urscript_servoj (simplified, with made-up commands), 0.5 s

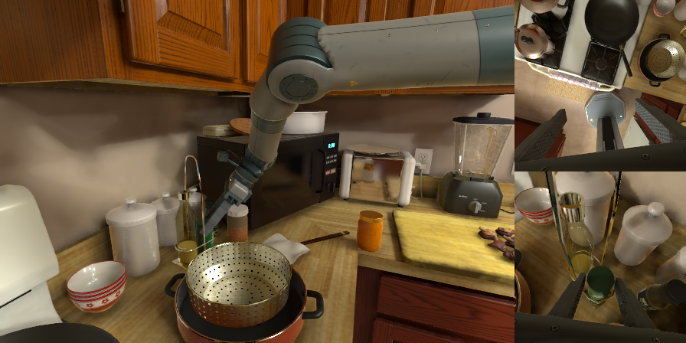R joints 92 13 127 79 123 62 66, 688 -628 81, 61 3 -79, 4 -100 0, 55. L joints 127 14 -93 88 -54 97 -104, 523 -8 548, 0 0 -100, 0 -100 0, 128. Torso joints 891. Camera 579 78 421, -5 -97 -25, -100 5 0
right: servoj([1.6018, 0.2252, 2.2233, 1.3765, 2.1552, 1.0827, 1.1453])
right: rq_move(146)
left: servoj([2.2240, 0.2363, -1.6216, 1.5323, -0.9411, 1.6958, -1.8225])
left: rq_move(0)
set_torso([0.891])

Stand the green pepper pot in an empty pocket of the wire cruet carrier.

right: servoj([1.6756, 0.2146, 2.1850, 1.5107, 2.1333, 1.1517, 1.0845])
left: servoj([2.2243, 0.2370, -1.6215, 1.5333, -0.9409, 1.6956, -1.8220])
